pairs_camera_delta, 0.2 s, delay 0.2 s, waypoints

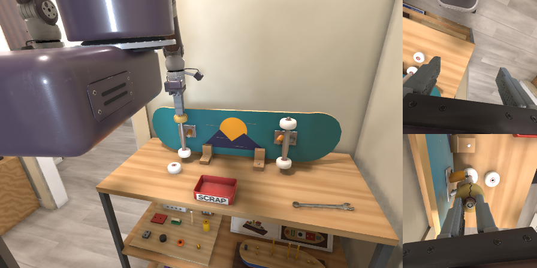R -84 -93 859, 6 91 40, -9 41 -91, 22. L -390 -101 632, 6 91 41, -99 0 15, 94. Base. Camera 495, -6 -91 -41

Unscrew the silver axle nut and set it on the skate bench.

R: position x=+0 y=+0 z=+0 rotation rx=+2.8 ry=+46.6 rz=+20.7 | L: position x=+0 y=+0 z=+0 rotation rx=+0.1 ry=+0.0 rz=+0.0 | base forward=+0 left=+0 turn_left=+0.0
